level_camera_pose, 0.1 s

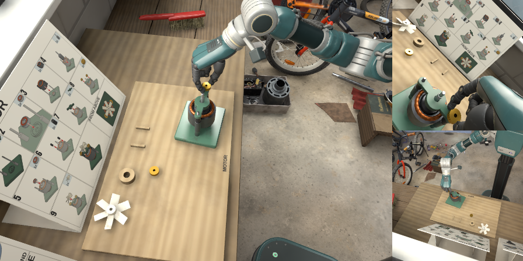R 43 583 543, 0 100 -1, -100 0 -9, 3, tips 3 34 125, 28 59 125, 7 45 70, -10 42 61, -22 41 56. Camera 721, 2 83 56, 100 -3 0
R511646386500600499400500491003t500500500i500500500m500500500r500500500l500500500

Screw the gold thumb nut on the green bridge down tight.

R511646386500600499400500491000t509506498i494494498m500500499l500500499
